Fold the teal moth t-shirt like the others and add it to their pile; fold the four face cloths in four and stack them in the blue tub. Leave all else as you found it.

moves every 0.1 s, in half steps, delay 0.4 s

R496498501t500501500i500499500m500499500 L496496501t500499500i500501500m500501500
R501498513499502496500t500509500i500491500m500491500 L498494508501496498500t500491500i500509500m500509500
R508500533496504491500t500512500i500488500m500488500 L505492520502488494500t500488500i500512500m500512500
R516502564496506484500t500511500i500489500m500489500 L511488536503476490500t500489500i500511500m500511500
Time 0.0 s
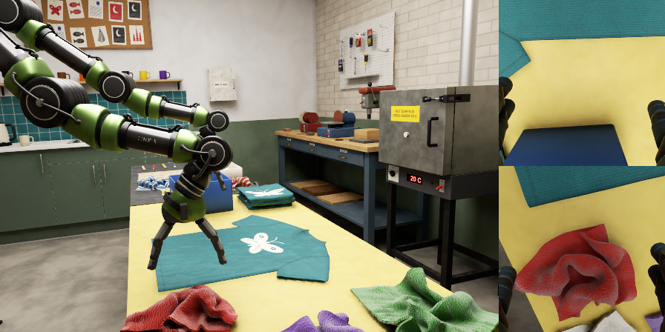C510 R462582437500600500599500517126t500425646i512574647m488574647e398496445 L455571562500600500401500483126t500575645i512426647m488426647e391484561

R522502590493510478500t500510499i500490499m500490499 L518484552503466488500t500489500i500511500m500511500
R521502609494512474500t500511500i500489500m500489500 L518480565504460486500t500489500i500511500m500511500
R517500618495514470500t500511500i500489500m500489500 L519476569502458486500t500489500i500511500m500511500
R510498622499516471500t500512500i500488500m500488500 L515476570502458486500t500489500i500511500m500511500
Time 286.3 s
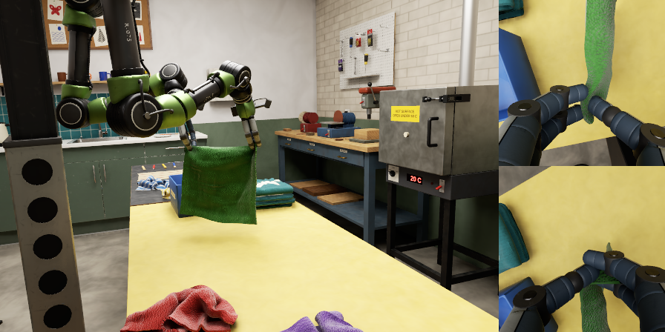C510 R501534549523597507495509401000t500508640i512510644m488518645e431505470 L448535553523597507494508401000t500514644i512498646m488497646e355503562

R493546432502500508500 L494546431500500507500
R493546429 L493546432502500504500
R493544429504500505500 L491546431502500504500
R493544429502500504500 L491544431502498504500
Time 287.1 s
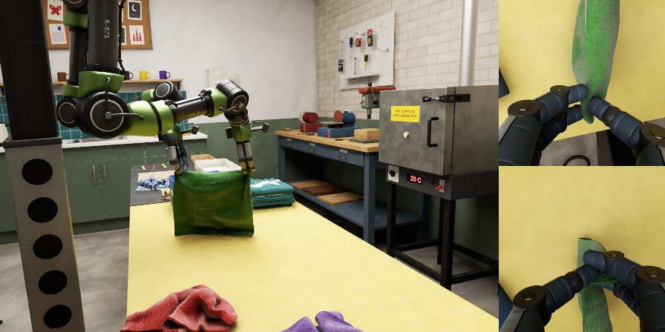C510 R496552526515598508492509401000t500508640i512510644m488518645e414504458 L443552531515599508492509401000t500514644i512498646m488497646e354503569

R493552437502498504500 L494552435502500504500
R493552437504500505500 L493552437502500504500
R493554437 L493552437502500504500
R493552437502500504500 L493552437502500504500
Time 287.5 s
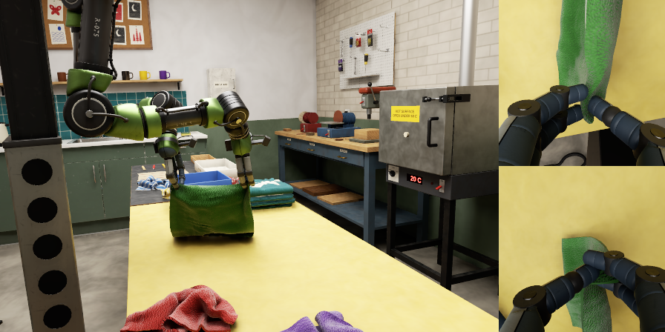C510 R496559516513599510492511401000t500508640i512510644m488518645e409503458 L442559521513599510492511401000t500514644i512498646m488497646e358504570

R494554438503500502500 L493554437502500504500
R494554438503498502500 L494554438503500502500
R496556439503500502500 L493556439503500502500
R495554441 L494554442
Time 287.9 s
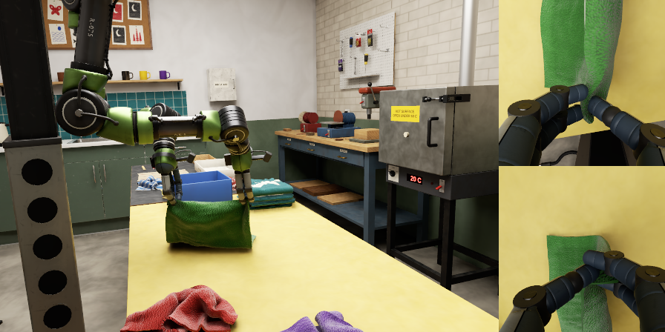C510 R495568506510599512492513401000t500508640i512510644m488518645e405502461 L441568510510599512492513401000t500514644i512498646m488497646e364505569

R494552445502500501500 L493552447502500501500
R494546452502500501500 L494546452
R494536462 L494536462502500501500
R495526472502500501500 L495526472
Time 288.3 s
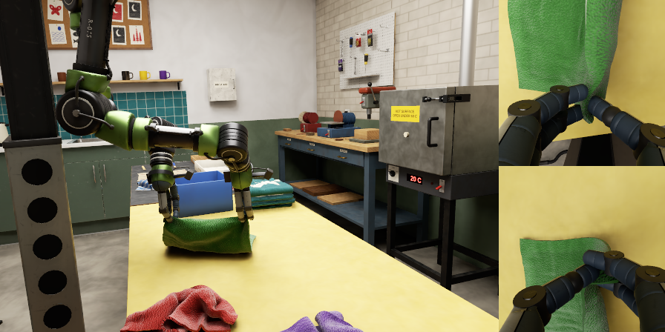C510 R494578495509599514493515401000t500508640i512510644m488518645e404502466 L440578500509599514492515401000t500514644i512498646m488497646e371505565

L496514485
R497506493 L497506493
hold
hold
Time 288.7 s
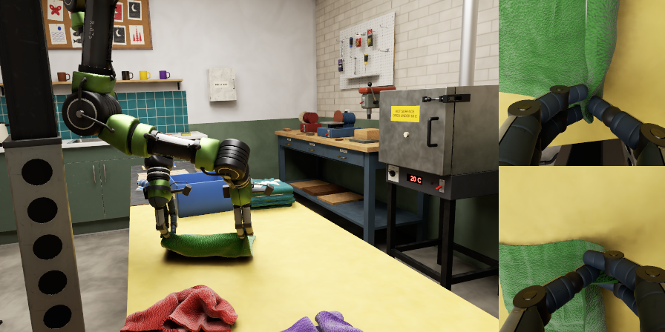C510 R493585487508598516493516402000t500508640i512510644m488518645e407503469 L440585492508598516492516402000t500514644i512498646m488497646e377505560

hold
hold
R497494508497498501500 L498494506498498499500
R498488518494498501500 L497490515496498499500
R497482529490498500500 L496482524492498502500
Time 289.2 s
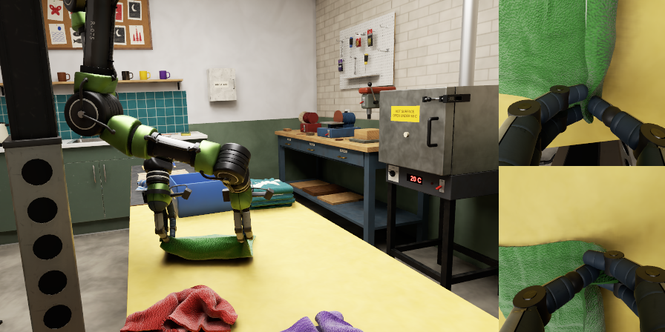C510 R493587486508598516493517402000t500508640i512510644m488518645e408503470 L440587491508598516492516402000t500514644i512498646m488497646e378505558

R497476537488498499500 L493478532487498501500
R493474542488498499500 L492474533487498501500
R494474544487498501500 L492474536486498500500
R494478544487498501500 L493478539486498500500
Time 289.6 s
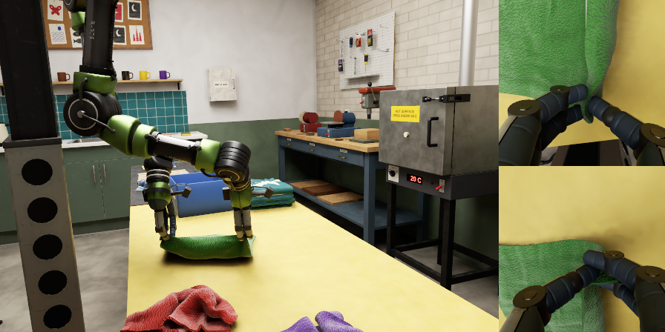C510 R493586487507599514493515401000t500508640i512510644m488518645e407503469 L439586492508599514493515401000t500514644i512498646m488497646e377505559

R496482545486498500500 L493484542486498500500
R499492548486498500500 L497494544484498501500
R500500549486500500500 L498502545484500501500
R500508549486500500500 L499508548484500501500
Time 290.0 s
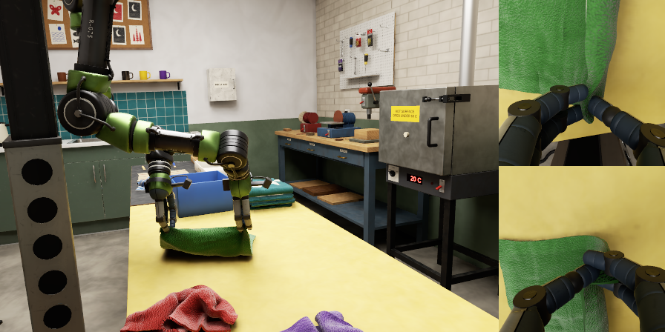C510 R492581495507600505495506400000t500508640i512510644m488518645e405502465 L438581498507600505494506400000t500514644i512498646m488497646e370505566

R500510549486500500500 L500512546486500500500
R502514547484500501500 L499514548486500500500
R502516547484500501500 L500516546486500500500
R503518546487500501500 L500518546486502500500
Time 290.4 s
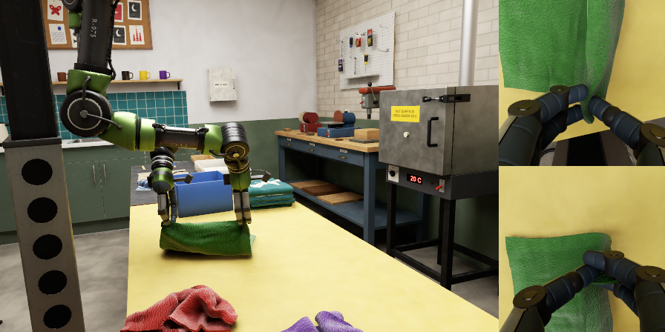C510 R492581503507600496495497400000t500508640i512510644m488518645e409503461 L438581505506600496495496400000t500514644i512498646m488497646e364505569

R501520544487500501500 L499522543486502503500
R502524543489500502500 L501526542488500504500m500518490
R502528540488500504500 L500530539489500502500
R501530537489500505500 L500532539491500503500
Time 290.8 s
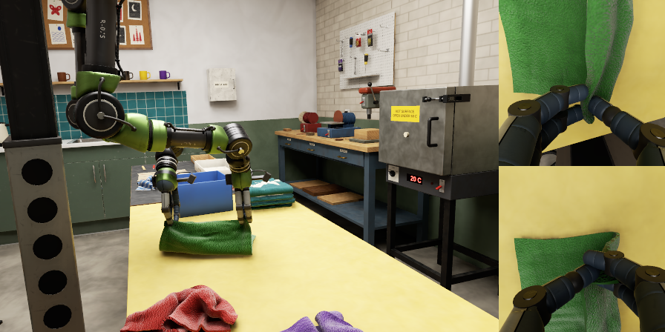C510 R493583510506599488495488401000t500508640i512510644m488518645e414504460 L438583512506599488495489401000t500514644i512498646m488497646e361504569

R502530536491500503500 L500532536491500503500
R502528533491500503500 L499528533491500503500
R500524529492500502500 L500526529492500502500
R500518524494500501500 L499520523493500503500
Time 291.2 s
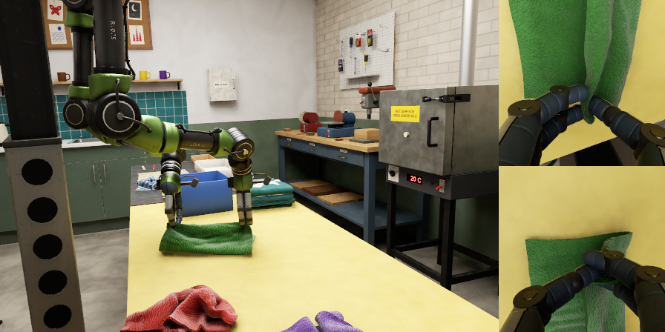C510 R493588517504598481495481402000t500508640i512510644m488518645e421505462 L439588519505598481495481402000t500514644i512498646m488497646e359504567

R499514516496500502500 L499516516496500502500
R499508509 L499508509
hold
hold
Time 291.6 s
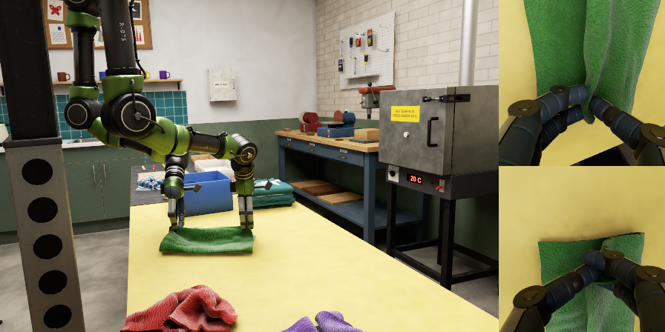C510 R494593523503597475496475403000t500508640i512510644m488518645e429505468 L439593525503597475495475403000t500514644i512498645m488497646e361505564

hold
R499502502498500499500 L497502501498500499500
R498506506 L498506503497500501500
R499510512496500499500 L498510506494500501500
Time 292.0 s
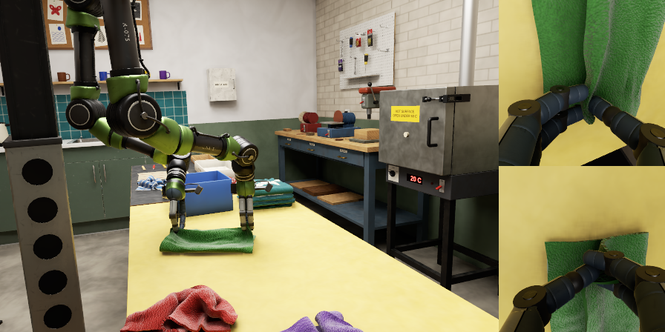C510 R494594524502597474496474403000t500508640i512510644m488518645e430505469 L439594527502597474495474404000t500514644i512498645m488497646e362505564

R500512514494500501500 L499512509494500501500
R500514514493500500500 L498514511493498500500
R501512516493500500500 L498514511
R500512514 L497512508494500498500
R501510513496500499500 L497512508496500499500
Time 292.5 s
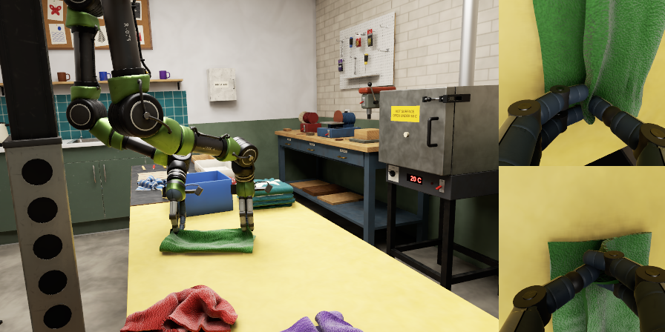C510 R494595525502596472496473404000t500508640i512510644m488518645e431505470 L439595527502596472495472404000t500514644i512498645m488497646e363505564

R500508510 L498510506
R498506506497498501500 L499508504497500501500
hold
R499500502
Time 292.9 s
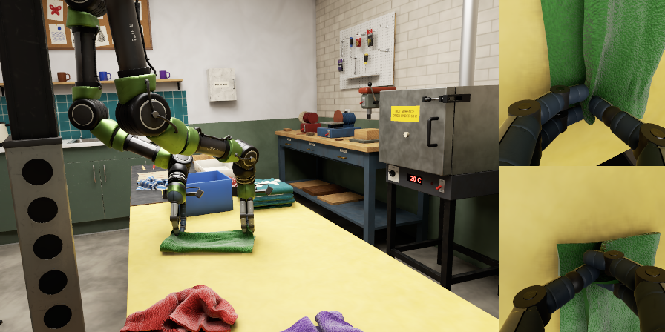C510 R494598528502595469496469405000t500508640i512510644m488518645e435505473 L439598529502595469496469405000t500514644i512498645m488497646e364505563

hold
hold
hold
R499500502 L499498502i500517491
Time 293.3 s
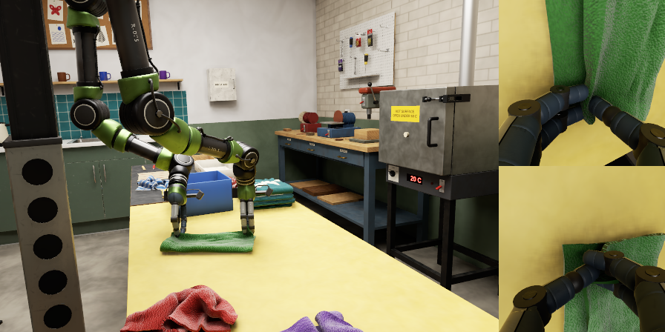C510 R494599529502594467497467406000t500508640i512510644m488518645e436505475 L439599530502594467496467406000t500514644i512498645m488497646e366505563

R499500504t500501498i500495498m500492497 L498498503t500486493i500506495m500506495
R500498507t500477505i500512502m500505501 L498498506t500505499i500485500m500485500
R500498507t500464506i500519503m500515502 L498498506t500519501i500470501m500472501
R500498507t500459505i500520502m500518501 L500498507t500524502i500471502m500474502
R498498506i500517501m500513501 L500498507t500519502i500477501m500478501
R498498506t500487500 L500498507t500508501i500490500m500489500
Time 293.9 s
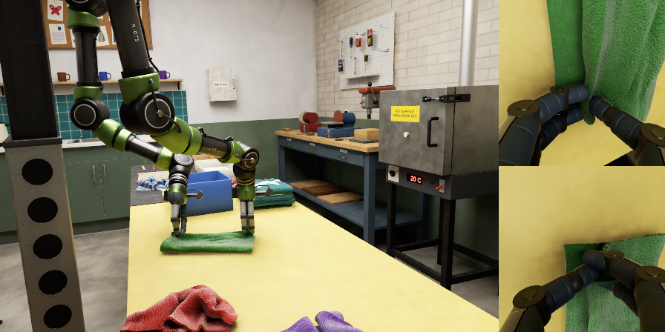C510 R494599529502594467497467406000t500507640i512510644m488517645e437505476 L439599530502594467496467406000t500514644i512497645m488496645e366505563

R498498506 L498500506
R500498507 L498500506
R499498509 L498500506
R499498509 L500498507
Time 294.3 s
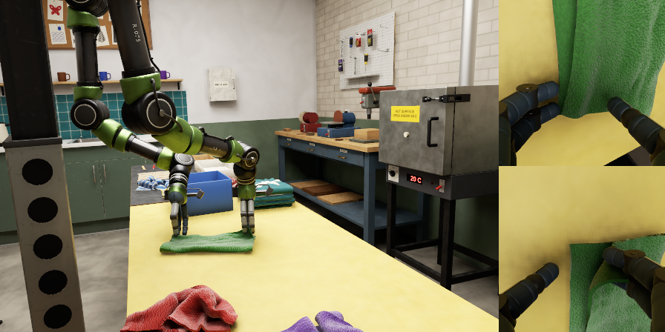C510 R494599531502594467497467406050t500465645i512532647m488534647e437504477 L439599532502594467496467406052t500536646i512466647m488467647e366505563

R499498509 L500498507
R500498507 L500498507
R498498506 L498498506
R498498506 L498498506
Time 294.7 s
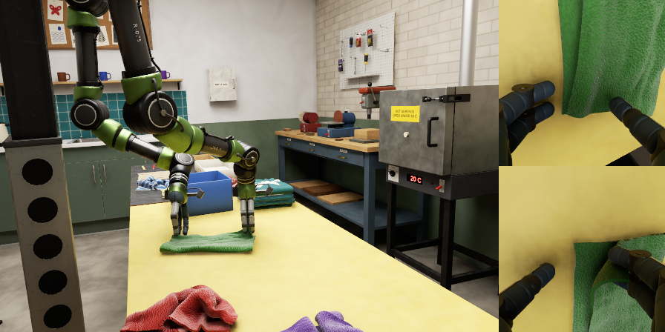C510 R494599532502594467497467406052t500465646i512534647m488534647e438504477 L439599533502594467496467406053t500536646i512466647m488466647e366505563

R499498509 L499498509
R500492517504502498500 L500492517504500501500
R500484524510502500500 L501482527510500500500
R500466529518502498500 L500464532520500499500
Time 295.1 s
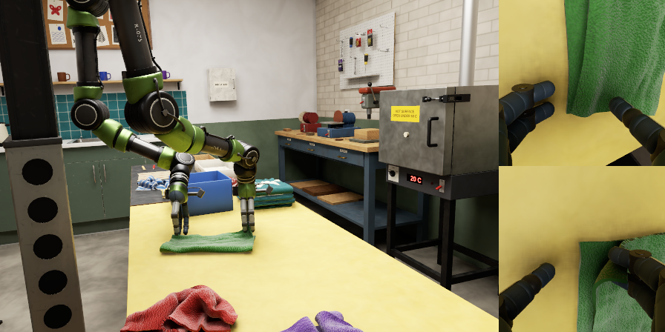C510 R494599534502594467497467406052t500465646i512534647m488534647e439504478 L439599534502594467496467406053t500536646i512466647m488466647e366505563

R499448526526500498500 L499448533526502498500
R500440510527498499500 L500438532528502498500
R502442494526496498500 L501436530526500498500
R503460485517484500500 L502450526520500499500
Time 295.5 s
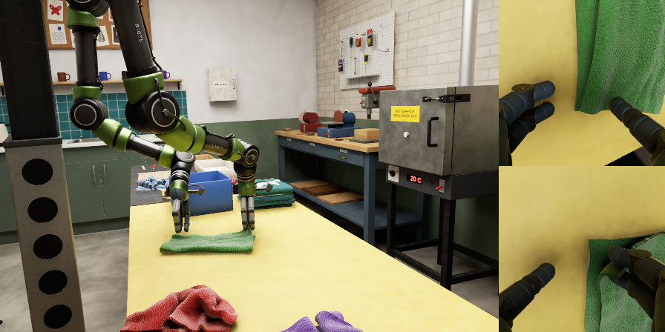C510 R495596538502596472496472404052t500465646i512534647m488534647e438504478 L439596538502596472496472404053t500536646i512466647m488466647e364505562

R501478484510472500500 L502468518513500499500
R502490487503460499500 L501480516
R501494484500458500500 L503484514504500498500
R501494484498456499500 L501484516504500498500
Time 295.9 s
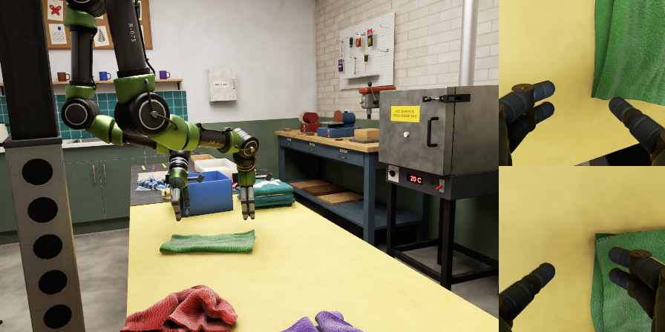C510 R495587539503599486498486401052t500465646i512534647m488534647e433505472 L439586544503599486495486401053t500536646i512466647m488466647e358504562

R502494482498456499500 L500484517505500496500
R502494479499456497500 L500484517507500497500
R500494478501456498500 L500484517
R501496477500458500500 L502484518506500499500
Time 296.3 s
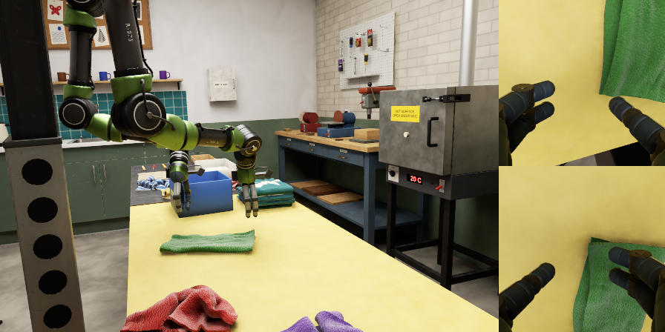C510 R496586537506599488519487403052t500465646i512534647m488534647e433505471 L440583546504599489495489401053t500536646i512466647m488466647e357504562

R503496478500458500500 L502482518504500498500
R503496478498458499500 L504482519504500498500
R504496476498456499500 L502482521504500498500
R503496475498456499500 L501482520504500498500
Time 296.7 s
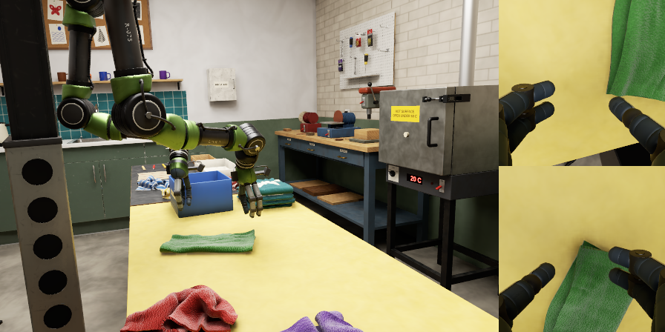C510 R496585533510599491543487411052t500465646i512534647m488534647e433505471 L440581549505600492495492400053t500536646i512466647m488466647e356504561

R501496477499456497500 L501482520507500497500
R501496477499458497500 L502482518
R501494477498458499500 L502482518506500499500
R504494476498456499500 L502482518504500498500
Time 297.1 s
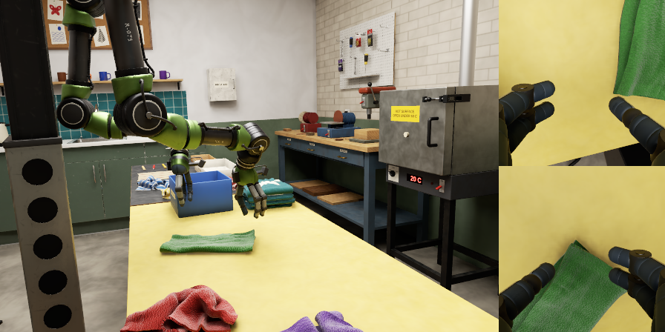C510 R497585530513599493564486424052t500465646i512534647m488534647e433505471 L441578553506600494495495400053t500536646i512466647m488466647e356504560

R504494476500456500500 L502484521504500498500
R504496476500456500500 L502482521504500498500
R501496477498458499500 L501482520506500499500
R501496477498458499500 L502482518507500497500
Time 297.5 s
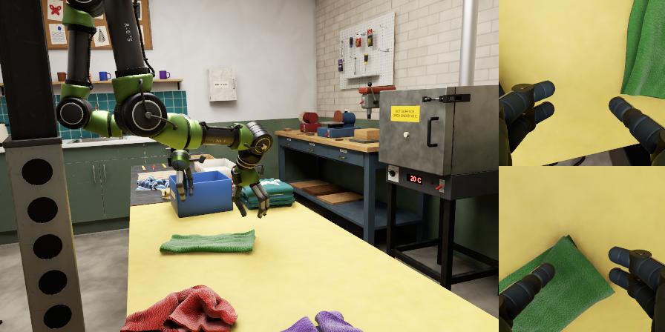C510 R498584526516599496581485443052t500465646i512534647m488534647e434505471 L442575556507600497495498400053t500536646i512466647m488466647e355503560

R503496478499458497500 L502482518
R503496478498460499500 L500484517504500498500
R504496481498464499500 L501486516504498498500
R503496485500472500500 L501490513
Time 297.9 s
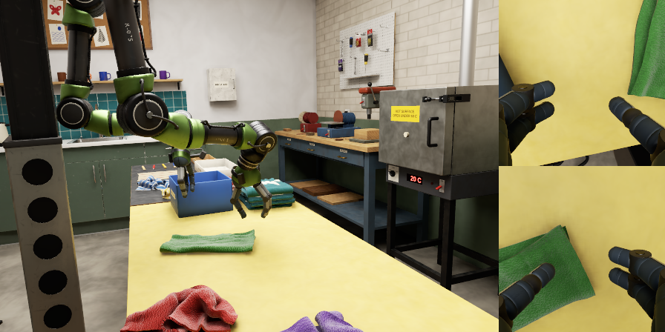C510 R499583522517599501594485469052t500465646i512534647m488534647e435505471 L442572561509600500495501400053t500536646i512466647m488466647e355503559

R501496488500480500500 L500492510
R500498493500488500500
L499496502
hold
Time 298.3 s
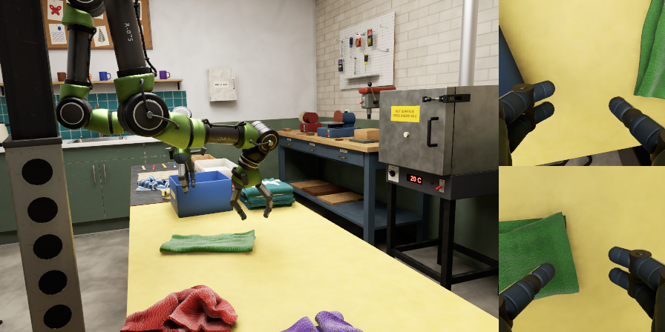C510 R500583518517599504598484490052t500465646i512534647m488534647e435505471 L443569564510599503496503400053t500536646i512466647m488466647e355503558

hold
hold
R494508498499500502500
R491520499498500506500
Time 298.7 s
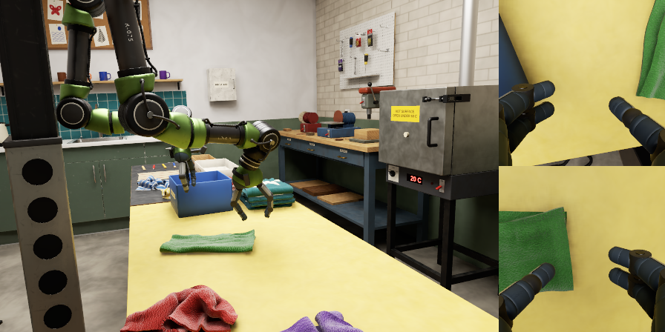C510 R500583518516599505599484495052t500465646i512534647m488534647e435505471 L443569564510599503496503400053t500536646i512466647m488466647e355503558

R485534497496500509500
R485544497495500514500
R482550495496500517500
R483552496495500518500
R486550495496500519500
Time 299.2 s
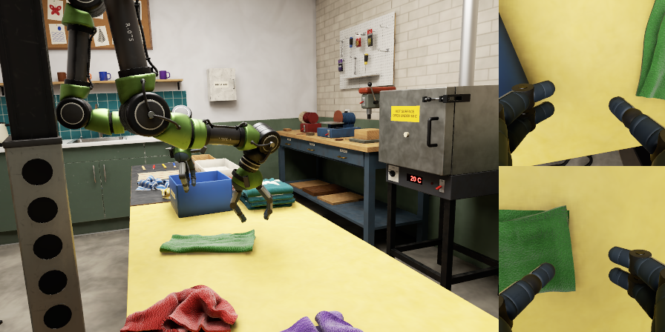C510 R499586517514599504599487495052t500465646i512534647m488534647e437505472 L443569564510599503496503400053t500536646i512466647m488466647e355503558

R491544499498500521500
R494534498499500519500
R496524499499500516500
R497516498
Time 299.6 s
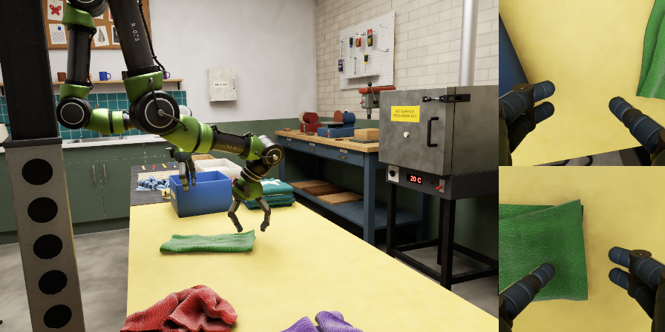C510 R496593517505600502600495496052t500465646i512534647m488534647e441504475 L443569564510599503496503400053t500536646i512466647m488466647e355503558

R498510499
R498510499
R498508499
R498510499
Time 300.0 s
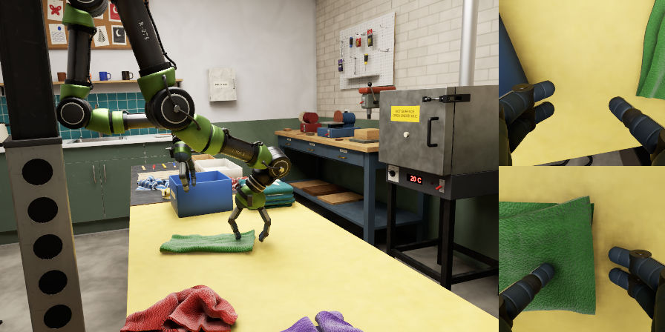C510 R495600517493600501600507496052t500465646i512534647m488534647e451502480 L443569564510599503496503400053t500536646i512466647m488466647e355503558

R498508499
R498508499
hold
R498504499
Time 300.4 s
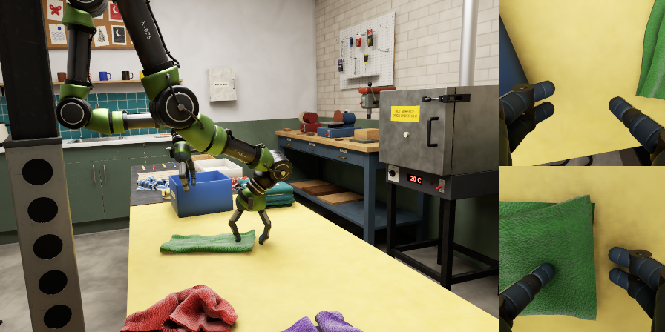C510 R495601517493600500600507496052t500465646i512534647m488534647e452501480 L443569564510599503496503400053t500536646i512466647m488466647e355503558

hold
hold
hold
Rt500505500i500495500m500495500
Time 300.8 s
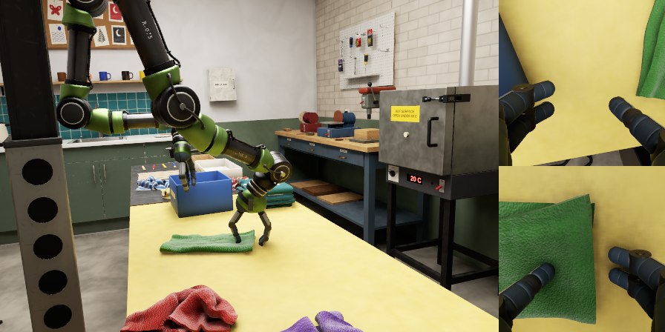C510 R495602517493600501600507495052t500465646i512534647m488534647e453501481 L443569564510599503496503400053t500536646i512466647m488466647e355503558

hold
Rt500505500
Rt500505500i500495500m500495500
Rt500505500i500495500m500495500
Rt500505500i500495500m500495500
R498502499t500505500i500495500m500495500
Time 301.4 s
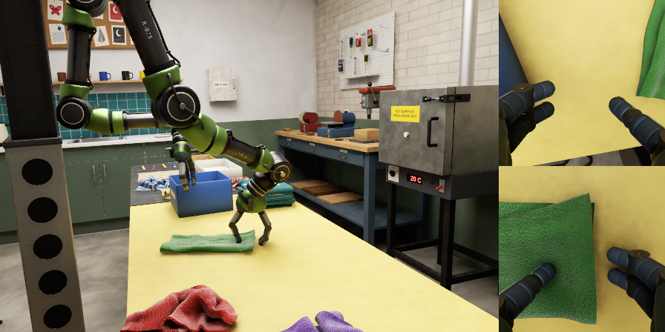C510 R495602517493600501600507495047t500467646i512531647m488531646e453501481 L443569564510599503496503400053t500536646i512466647m488466647e355503558

Rt500505500i500495500m500495500
Rt500506500i500495500m500495500
Ri500495500m500495500
Rt500506500i500495500m500495500
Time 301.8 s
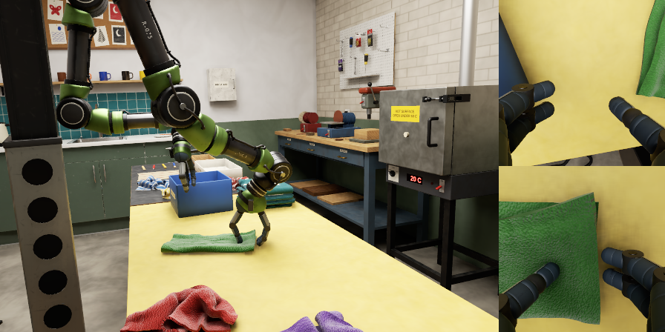C510 R495602517493600501600507496040t500470646i512526646m488527646e453501481 L443569564510599503496503400053t500536646i512466647m488466647e355503558

Rt500500499i500495500m500495500
Ri500495500m500495500
Rt500499500i500495500m500495500
Ri500495500m500495500
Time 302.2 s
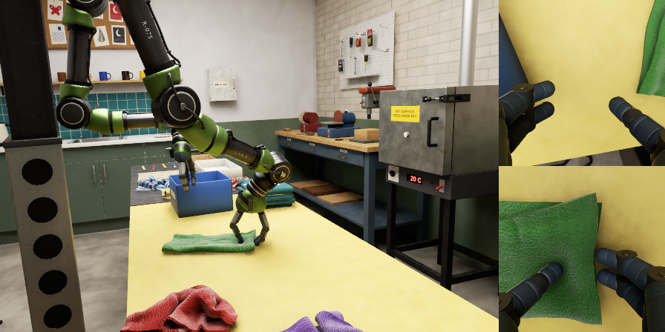C510 R495602517493600501600507496031t500473646i512521646m488522646e453501481 L443569564510599503496503400053t500536646i512466647m488466647e355503558

Rt500499500i500495500m500495500
Ri500494500m500495500
Ri500494500m500495500
Ri500494500m500495500
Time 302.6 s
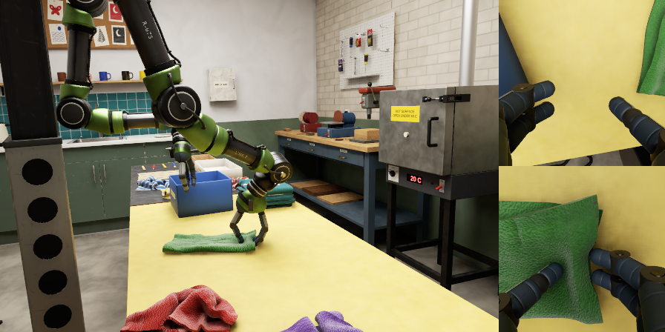C510 R495602517493600501600507496025t500473645i512515647m488515647e453501481 L443569564510599503496503400053t500536646i512466647m488466647e355503558

Ri500494500m500494500
Rt500499501i500493500m500494500
Ri500493499m500494499
Ri500493499m500494500
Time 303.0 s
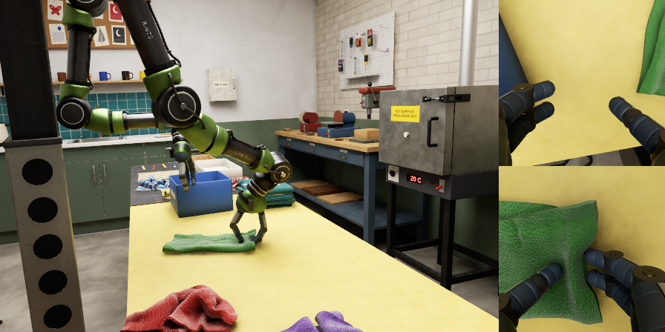C510 R495602517493600501600507496021t500473645i512510647m488511647e453501481 L443569564510599503496503400053t500536646i512466647m488466647e355503558

Rt500504499i500495497m500496498
Rt500515496i500488494m500489495
Rt500525491i500482490m500483490
Rt500526490i500482490m500482490
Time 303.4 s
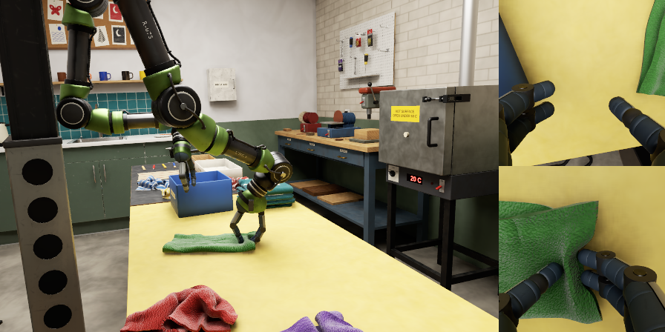C510 R495602517493600501600507496015t500472645i512503647m488504647e453501481 L443569564510599503496503400053t500536646i512466647m488466647e355503558

Ri500483490
hold
hold
R496492499500500493500
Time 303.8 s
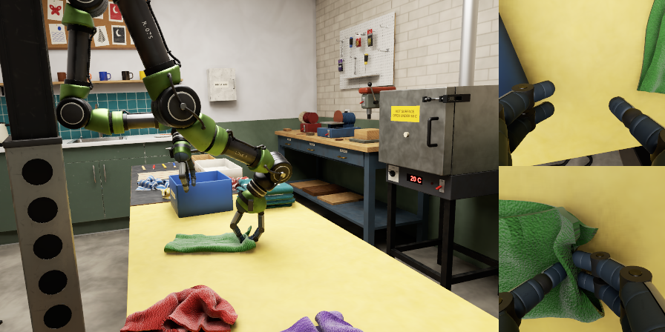C510 R495602517493600501600507496004t500478644i512499645m488500645e453501481 L443569564510599503496503400053t500536646i512466647m488466647e355503558

R493480500502500487500
R488464499502500479500
R481452499505500475500
R476446500505500475500m500483491
R470448498505500479500
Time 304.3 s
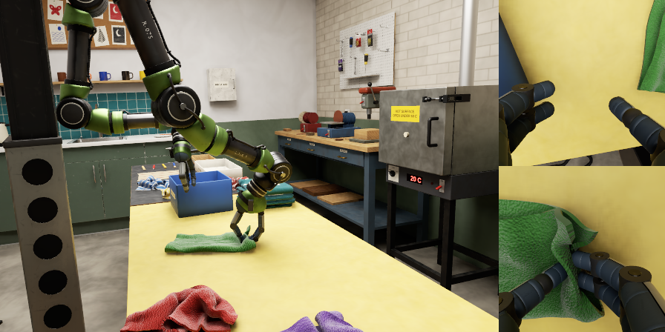C510 R495602517493600501600507496004t500478644i512499645m488500645e452501480 L443569564510599503496503400053t500536646i512466647m488466647e355503558

R466450501504500483500
R461454500505500486500t500522491i500483490
R461456500503500488500
R458456501502500489500
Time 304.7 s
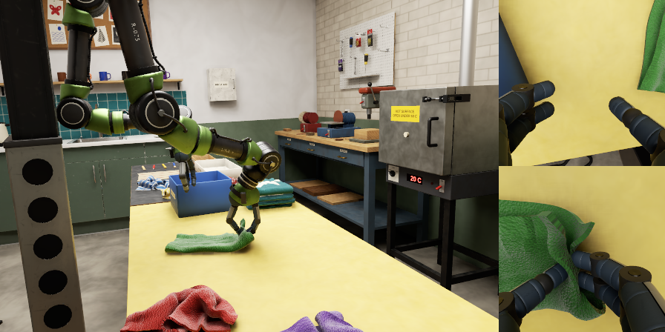C510 R492594517508600503600492495003t500479644i512499645m488500645e435505472 L443569564510599503496503400053t500536646i512466647m488466647e355503558

R457458499502500489500
R451462500504500491500
R448472501503500492500
R446478502502502494500m500482490
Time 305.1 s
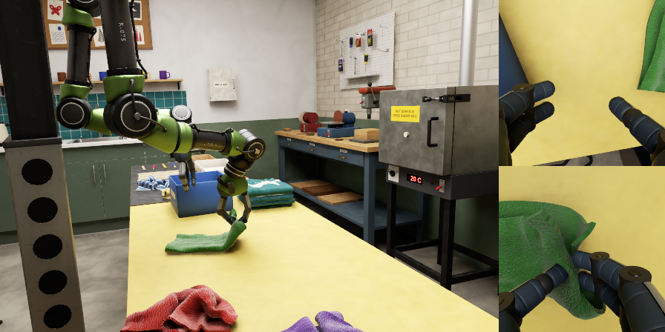C510 R486586517516599505599484495003t500479643i512498645m488500645e425505465 L443569564510599503496503400053t500536646i512466647m488466647e355503558

R443484502500502493500
R443488502
R441492501499500494500
R441496501
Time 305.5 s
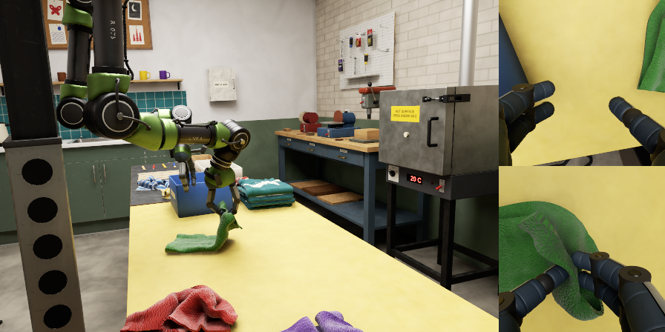C510 R480581517521598506598479495003t500480643i512498645m488500646e419505460 L443569564510599503496503400053t500536646i512466647m488466647e355503558

R441500501499500497500
R443508502498500499500
R444518503496502502500
R449524504495502504500
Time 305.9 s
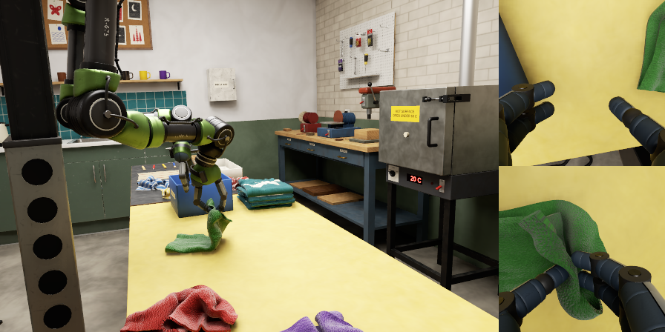C510 R470579518525597506597476494003t500480643i512498645m488500646e414503453 L443569564510599503496503400053t500536646i512466647m488466647e355503558

R454526503494502505500
R460526502
R470520501497500505500
R476514500
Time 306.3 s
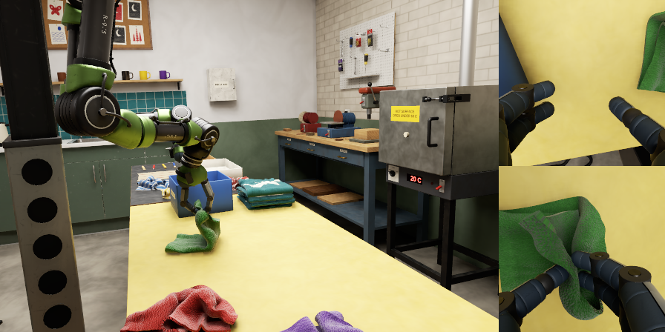C510 R461580518526597504597474495003t500480643i512498645m488500646e413502447 L443569564510599503496503400053t500536646i512466647m488466647e355503558

R486508500
hold
hold
hold
